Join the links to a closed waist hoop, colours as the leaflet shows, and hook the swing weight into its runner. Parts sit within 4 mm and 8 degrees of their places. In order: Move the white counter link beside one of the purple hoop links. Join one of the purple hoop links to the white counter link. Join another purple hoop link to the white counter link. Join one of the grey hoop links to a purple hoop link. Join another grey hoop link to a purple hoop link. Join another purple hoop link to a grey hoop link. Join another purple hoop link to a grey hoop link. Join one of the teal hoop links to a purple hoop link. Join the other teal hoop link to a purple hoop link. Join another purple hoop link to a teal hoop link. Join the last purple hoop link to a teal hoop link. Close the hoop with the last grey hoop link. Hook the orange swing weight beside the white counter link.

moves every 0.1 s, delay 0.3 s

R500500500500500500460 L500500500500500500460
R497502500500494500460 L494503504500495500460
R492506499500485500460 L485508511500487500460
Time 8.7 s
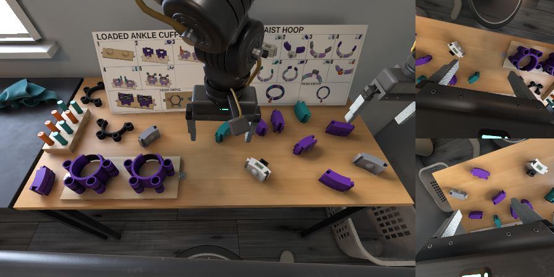C554 R601593329500600500400500504110e637510281 L508593315500600500400500504110e457484302 E502554

R485510499500473500460 L473516520500476500500
R479514500500462500469 L463522528500467500460
R476517499500455500500e489500515 L456526532500461500467
R475517499500454500500e487499516 L455526533500460500500e457530530
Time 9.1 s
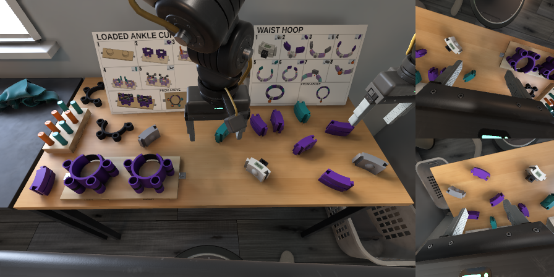C554 R599595329500600500401500490072e636511282 L504595319500600500400500492088e455485304 E502554

R476517498500454500500e487501517 L454526532500460500500e451538531
R475518498500453500500e486504518 L454526533500459500500e450542527
R475518498500453500500e487508519 L454527534501459500500e454540520
R476517499500453500500e490514520 L455527534501459500500e457540516
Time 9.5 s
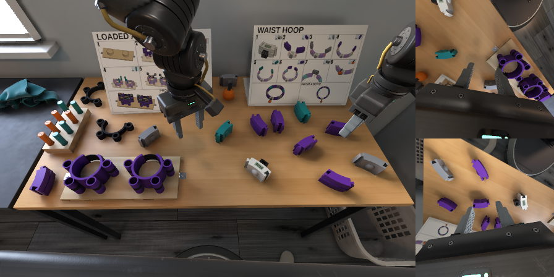C554 R588603328500600500431500427048e631511290 L485607333500600499424500435047e436499318 E502554

R476517499500453501500 L456526532500460501500e461538512
R476518498500453501500 L456525532500460501500
R476518498500454500500 L463522527501466501500
R476517498500454500500 L471516521501474500500e479524502
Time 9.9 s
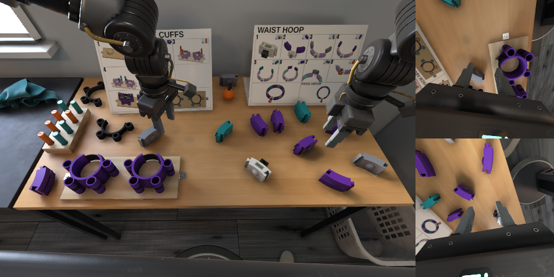C554 R578610328500600500493500400048e626516298 L466618347500600499474499403047e418516325 E502554

R476517498500453500500 L483509513501484500500e485521502
R476518498500453500500 L493504505
R477518498500454500500e478507518
R477517499500454501500e478507516
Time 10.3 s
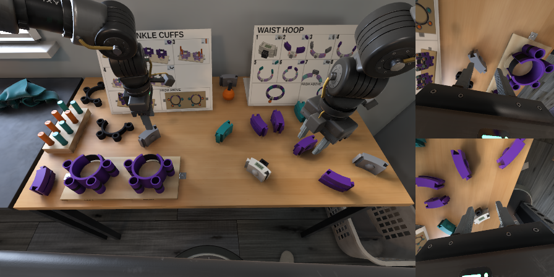C554 R569617327500600500549500413048e620518304 L454625356500600500511499401047e410524326 E502554

R476517498500453501500e477508516
R476518498500453500500e477509516
R476518498500453500500e475511516
R476518499500453500500e475511515
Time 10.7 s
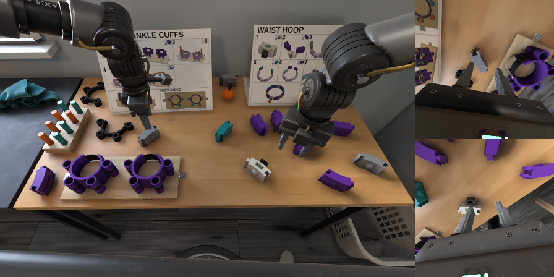C554 R559624327500600500593500463048e610521312 L453626356500600500514500401047e408526326 E502554

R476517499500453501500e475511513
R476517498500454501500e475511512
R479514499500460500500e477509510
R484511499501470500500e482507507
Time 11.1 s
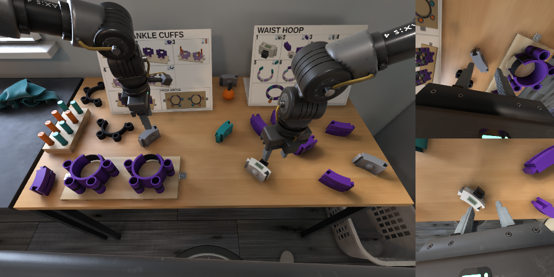C554 R550632326501600500596500529048e600526319 L453626356500600500514500401047e408526326 E502554

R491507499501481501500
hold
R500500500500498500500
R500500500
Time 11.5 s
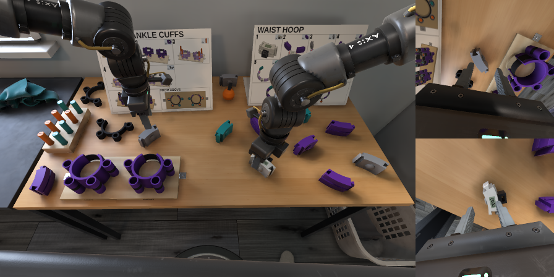C554 R542637325500600500567500574048e590530323 L453625356500600500513500401047e408526326 E502554

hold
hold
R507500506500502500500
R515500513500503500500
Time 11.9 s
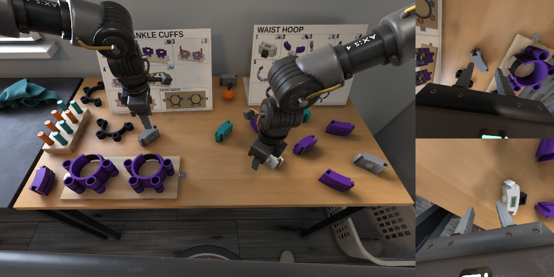C554 R541637325500600500566500575048e589530323 L453625356500600500513500401047e408526326 E502554

R523500520500504500500
R526500523500505500500e523505494
R523499521500505500500e524509494
R518500516500504500500e518508495
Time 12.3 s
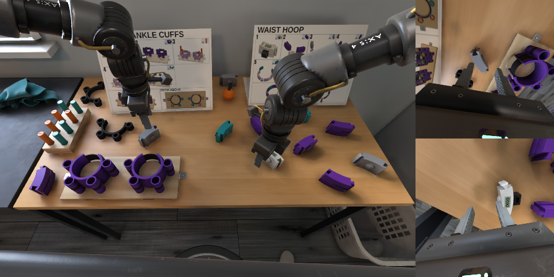C554 R546638330500600500569500573048e594530322 L453625356500600500513500401047e408526326 E502554

R510500508
R503499503
hold
hold
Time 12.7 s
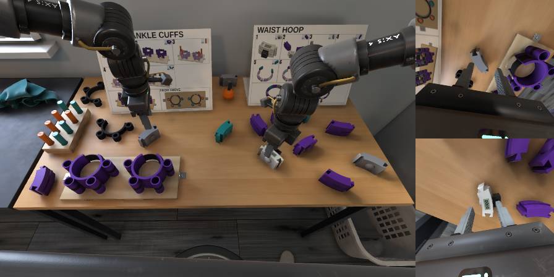C554 R554638337500600500573500569048e601533320 L453625356500600500513500401047e408526326 E502554

R500500500
R500504500
R500511500
R500516500
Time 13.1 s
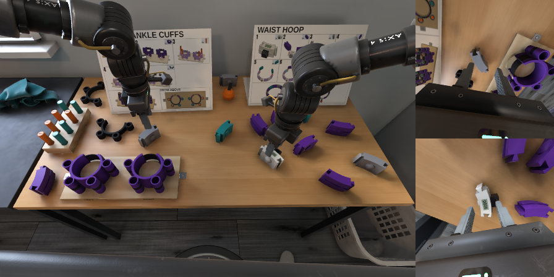C554 R554637337500600500572500569048e601533320 L453625356500600500513500401047e408526326 E502554

R500517501500501500500
R500513500
R500507499
hold
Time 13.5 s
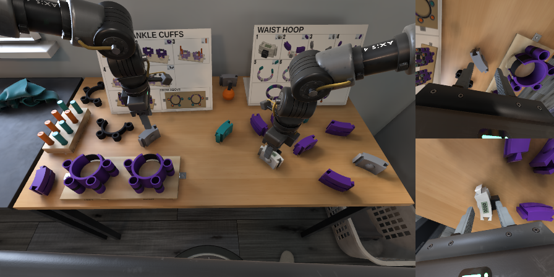C554 R554642337500600500573500569048e601536321 L453625356500600500513500401047e408526326 E502554

hold
R500499500500500500460
R500500500500500500460
R500500500500500500460
R500500500500500500460
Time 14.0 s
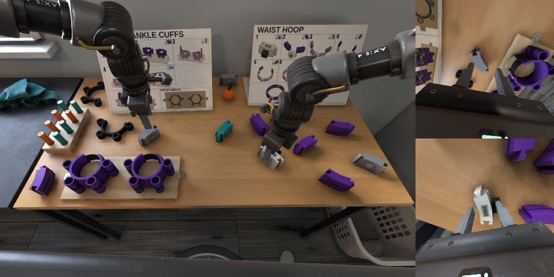C554 R554645337500600500573500568048e600538322 L453625356500600500513500401047e408526326 E502554

R500499500500500500471
hold
R500498500
R500489500
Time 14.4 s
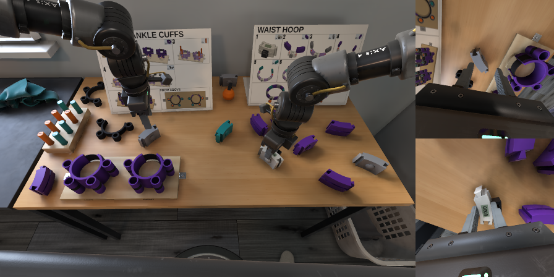C554 R554645337500600500573500568028e600538321 L453625356500600500513500401047e408526326 E502554

R500477500
R501463502500502500500
R503456506500507500500
R510465518500521500500
R517481529500534500500e506491495
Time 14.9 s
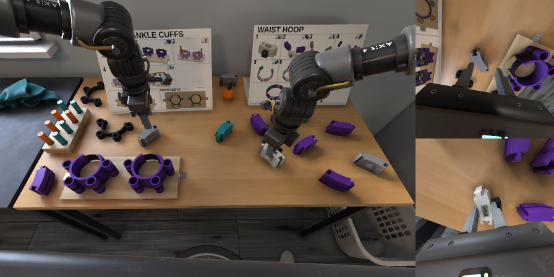C554 R554638337500600500573500568028e602532320 L453625356500600500513500401047e408526326 E502554

R521495535499540500500e504502499
R521505534500539500500e502510502
R516522526500530500500
R510536516501520500500
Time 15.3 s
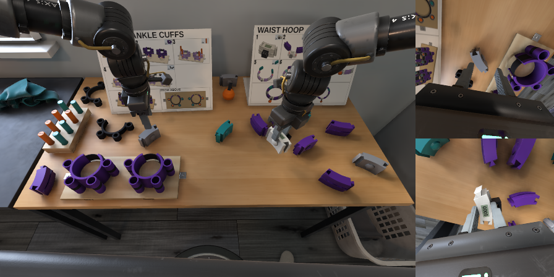C554 R558627344500600500589500545028e604527318 L453625357500600500513500401047e408526326 E502554

R504537507501509499500
R501528502
R499515500500500500500
hold
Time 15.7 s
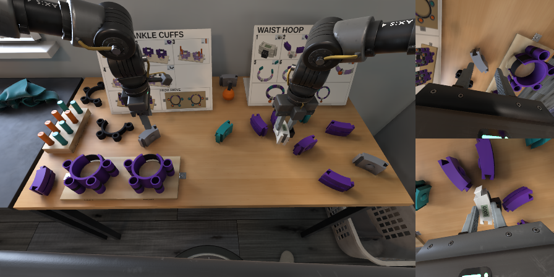C554 R565637355500600499600500501028e604538320 L453626356500600500513500401047e408526326 E502554

hold
hold
hold
R500504500500499500500
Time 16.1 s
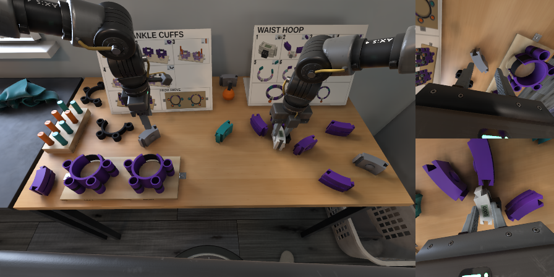C554 R565642356500600500600500500028e604540321 L453626356500600500513500401047e408526326 E502554

R500507500500498500500
R500508500
R500505500
hold
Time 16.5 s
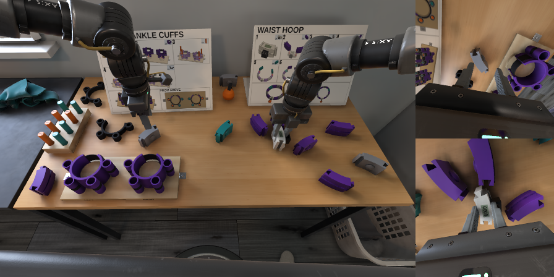C554 R565643356500600499600500501028e604541321 L453626356500600500513500401047e408526326 E502554

hold
R500500500500500500520
hold
hold
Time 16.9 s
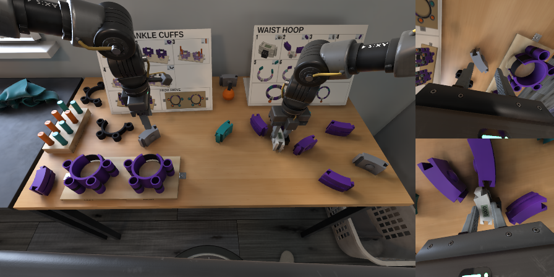C554 R565645356500600500600500502028e603542321 L453626356500600500513500401047e408526326 E502554

hold
R500499501
R501490506
R503482514500499500500
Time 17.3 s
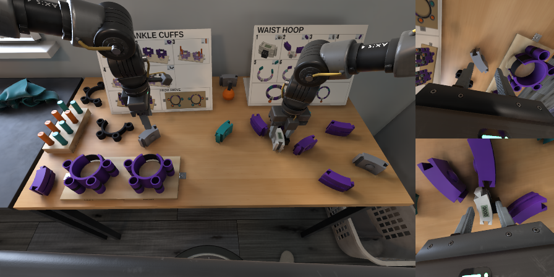C554 R565645356500600500600500502048e603542321 L453626356500600500513500401047e408526326 E502554

R507481532
R510487547500498500500
R509494545500498500500
R506499534
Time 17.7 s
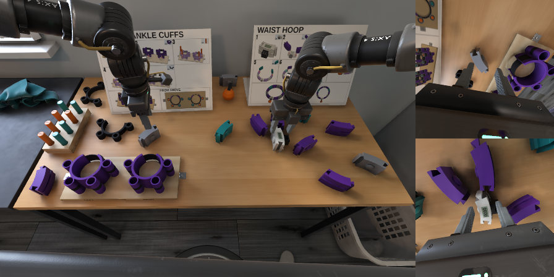C554 R566639363500600500600500503048e601540322 L453626356500600500513500401047e408526326 E502554

R503500518501499500500e487510505
R501500506
hold
hold
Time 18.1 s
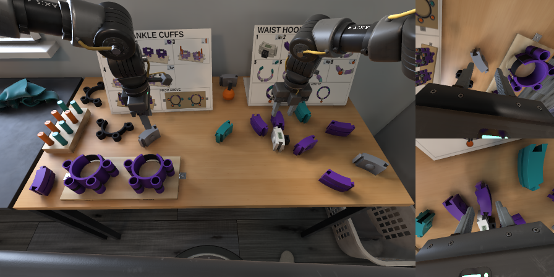C554 R569638377500600499600500505048e592542325 L453626356500600500513500401047e408526326 E502554

hold
R499506500
R500513500
R500517500
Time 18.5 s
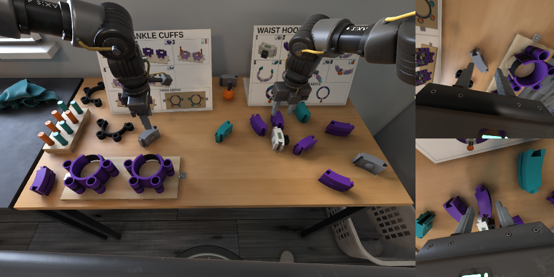C554 R569638377500600500600500505048e592543325 L453626356500600500513500401047e408527326 E502554

R500516500
R500510500
hold
hold
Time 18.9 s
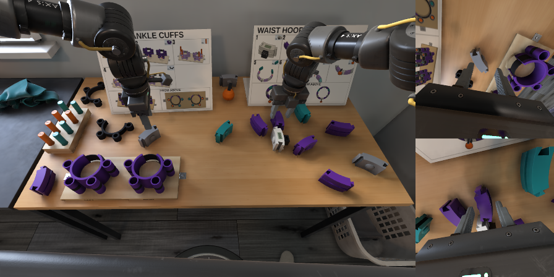C554 R569644377500600500600500505048e591546325 L453626356500600500513500401047e408527326 E502554

hold
R500500500500500500460
R500500500500500500460
R500500500500500500460
R500499500500500500460
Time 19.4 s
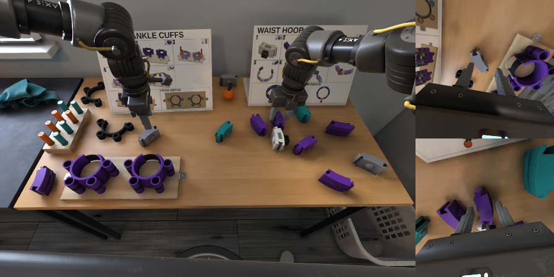C554 R569645377500600500600500505048e591548326 L453626356500600500513500401047e408527326 E502554

hold
hold
R500493500
R500480500
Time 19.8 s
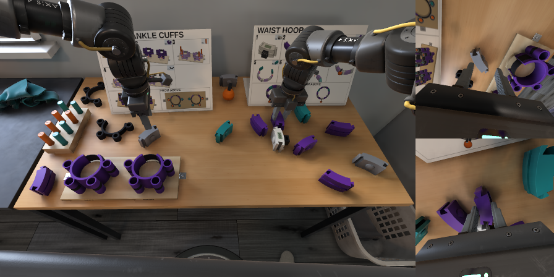C554 R569645377500600500600500505028e591548326 L453626356500600500513500401047e408527326 E502554

R498465495500502500500
R497454485500505500500
R493459470500512500500
R490476453499520500500e531481485
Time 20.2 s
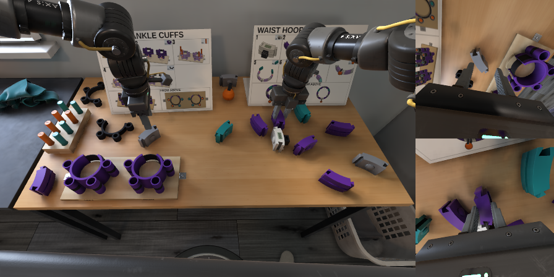C554 R569640377500600500600500505028e592543325 L453626356500600500513500401047e408527326 E502554

R487491441499525500500e532492485
R486499437499526500500e530499486
R487503443499524500500e520504491
R490507454499519500500e512507495
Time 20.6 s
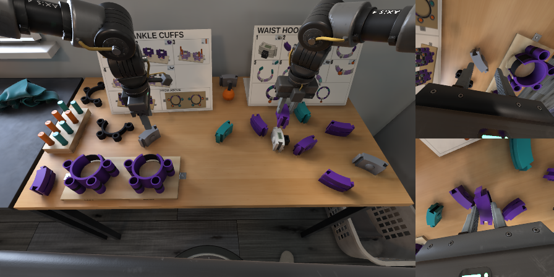C554 R566627363500600500599500484028e605534319 L453626356500600500513500401047e408527326 E502554

R493510469499513500500e507508498
R496511483499507500500
R498509492499504500500
R499506497
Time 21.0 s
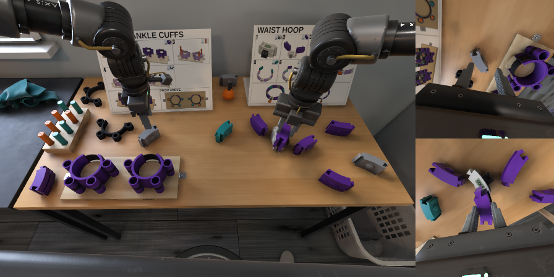C554 R561627343500600501590500457028e610535316 L453625356500600500513500401047e408526326 E502554

R500504499
hold
hold
hold
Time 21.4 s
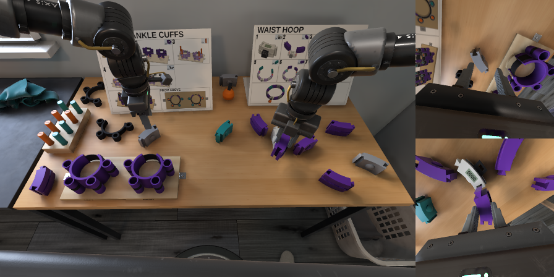C554 R560631339500600500587499451028e611538316 L453625356500600500513500401047e408526326 E502554

R499501500500499500500
R498504500
R499507500
R500510500
R500514500
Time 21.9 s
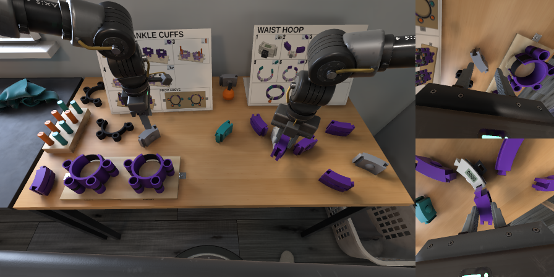C554 R560632339500600500587499451028e611538317 L453625356500600500513500401047e408526326 E502554

R500518500501499501500
R500521500
R501522500500500500500
R500517500
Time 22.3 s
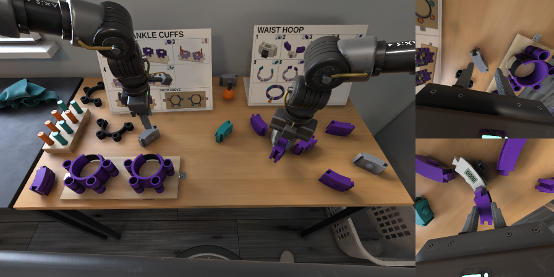C554 R560637339500600500587499452028e610543317 L453625356500600500513500401047e408526326 E502554

R500510500
R500504500
hold
hold
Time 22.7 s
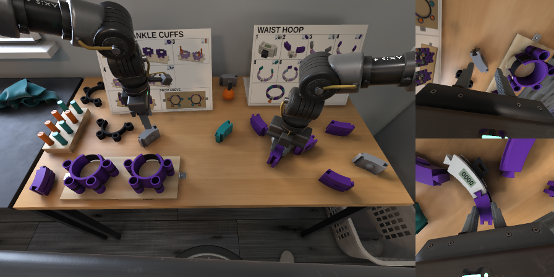C554 R560645339500600500588500452028e610548318 L453625356500600500513500401047e408526326 E502554

hold
R500501500500500500520
hold
hold
hold
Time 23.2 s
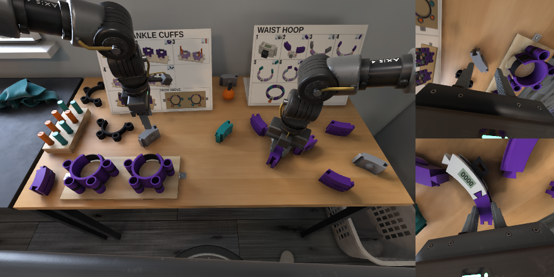C554 R560645339500600500588500452028e610548318 L453625356500600500513500401047e408526326 E502554

hold
hold
R499493503500498500500
R498482508500494500500
R493479523500484500500e487480505
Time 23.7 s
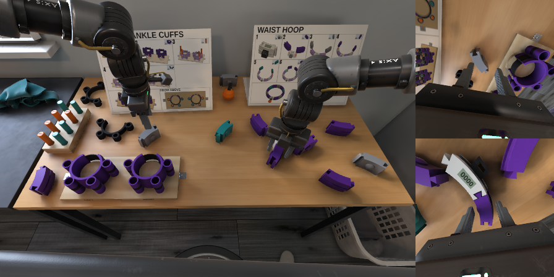C554 R560645339500600500588500452048e610548318 L453625356500600500513500401047e408526326 E502554

R486484542500471500500
R480492557500462500500
R479497562500458500500
R481499555501462500500
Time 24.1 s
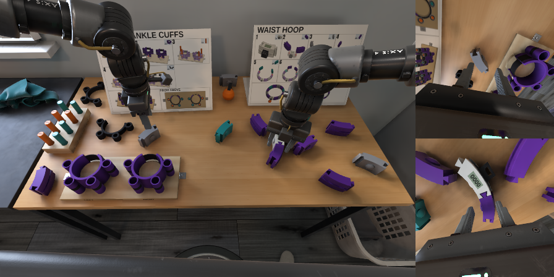C554 R558639346500600500594500467048e604542321 L453625356500600500513500401047e408526326 E502554

R486500544501469500500
R492500528501480500500
R497500512501491500500
hold
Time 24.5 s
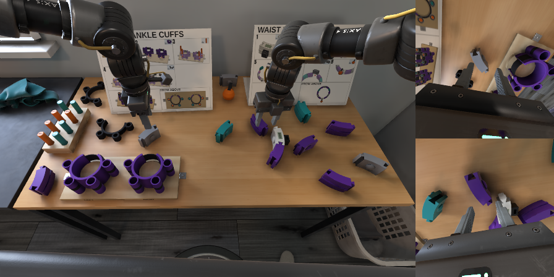C554 R550638369500600499598500521048e584542326 L453626356500600500513500401047e408526326 E502554

hold
hold
R499508500
R499515500
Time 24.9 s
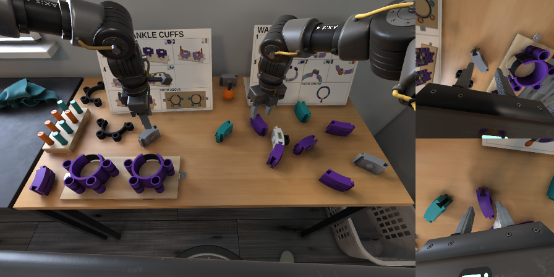C554 R549638374500600500594500533048e581542327 L453625356500600500513500401047e408526326 E502554

R500518500500501500500
R501516500
R500510499
hold
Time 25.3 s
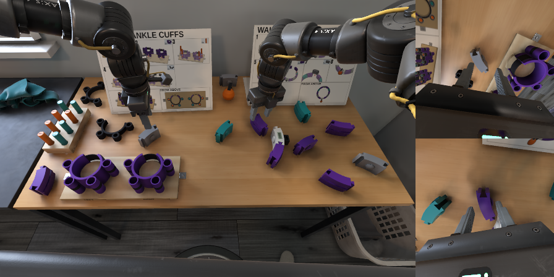C554 R549641374500600500594500533048e580545328 L453625356500600500513500401047e408526326 E502554

hold
R500500500
hold
R500500500500500500460
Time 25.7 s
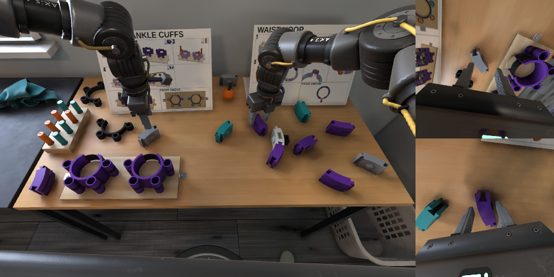C554 R549645374500600500595500532048e580547328 L453625356500600500513500401047e408526326 E502554

R500500500500500500460
R500500500500500500460
hold
R500500499500500500467
hold
